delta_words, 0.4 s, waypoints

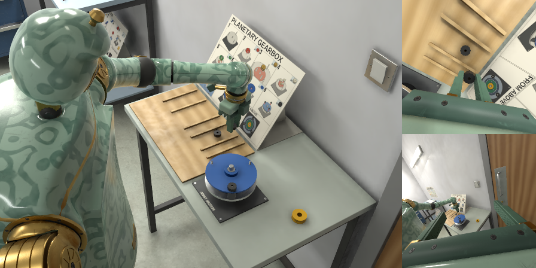R 140 549 267, 32 7 94, 94 6 -33, 110. L 111 998 1098, -1 100 1, 65 0 76, 25. Base. Camera 1867, 0 69 73, 100 0 0

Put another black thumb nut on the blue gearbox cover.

R up 1 L right 13 up 33 near 73 ccw 43 close 12 B500500499
